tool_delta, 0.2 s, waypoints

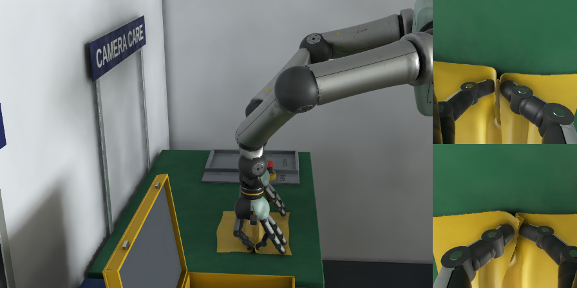R 95 775 1635, -2 100 2, 100 2 -7, 3, tips 0 1 143, 23 90 139, 0 21 145, -23 89 140. L 76 775 1413, -2 100 0, -100 -2 8, 2, tips 0 3 143, 23 -84 143, 0 -16 145, -23 -88 140. Base. Camera 792, -1 32 95, 100 2 0

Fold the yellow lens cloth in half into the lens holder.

R500499502501500500498t500504498i500496502m500492498r500498501 L501499502500500500498t500495499i500495496m500506499r500505503 B500500500
